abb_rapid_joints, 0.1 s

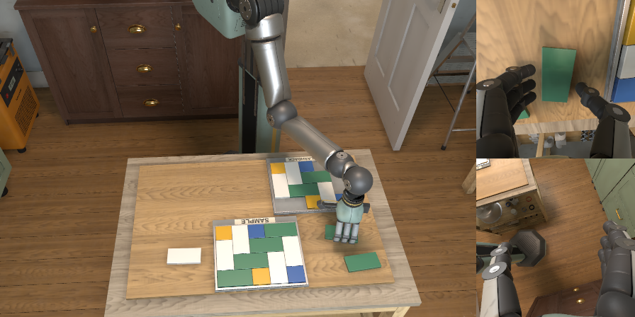R joints 78 121 -41 136 -70 47 172, 317 -373 1333, 40 45 -80, 74 -67 -1, 126, tips 0 -75 145, 23 74 147, 0 74 147, -23 74 147. L joints 2 21 90 80 -7 -101 -34, 91 752 890, 1 1 -100, -66 -75 -1, 58, tips 0 39 145, 23 -37 146, 0 -37 146, -23 -37 147. Torso joints 877. Base. Camera 768 1213 2063, -36 -56 -75, -84 54 0
T_ROB_R: MoveAbsJ [77.7,120.5,-40.7,135.8,-70.1,47.0,172.4], vmax, fine, tool0;
T_ROB_R: g_MoveTo 126.1;
T_ROB_R: Set_thumb [0.0,-75.3,145.1];
T_ROB_R: Set_index [23.0,73.6,146.7];
T_ROB_R: Set_middle [0.0,73.6,146.7];
T_ROB_R: Set_ring [-23.0,73.6,146.7];
T_ROB_L: MoveAbsJ [1.8,21.5,89.9,80.3,-7.2,-101.3,-33.8], vmax, fine, tool0;
T_ROB_L: g_MoveTo 57.9;
T_ROB_L: Set_thumb [0.0,38.6,144.8];
T_ROB_L: Set_index [23.0,-36.7,146.3];
T_ROB_L: Set_middle [0.0,-37.0,146.2];
T_ROB_L: Set_ring [-23.0,-36.9,146.5];
Set_torso [877.4];
Set_base [0.0,0.0,0.0];

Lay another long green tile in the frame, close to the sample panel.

T_ROB_R: MoveAbsJ [77.7,120.4,-40.6,135.9,-70.2,46.9,172.5], vmax, fine, tool0;
T_ROB_L: MoveAbsJ [1.9,21.4,90.0,80.4,-7.2,-101.1,-33.9], vmax, fine, tool0;
T_ROB_L: g_MoveTo 58.6;
T_ROB_L: Set_thumb [0.0,38.7,144.8];
T_ROB_L: Set_index [23.0,-37.6,146.3];
T_ROB_L: Set_middle [0.0,-37.3,146.2];
T_ROB_L: Set_ring [-23.0,-36.4,146.6];
Set_base [-0.1,0.0,0.0];
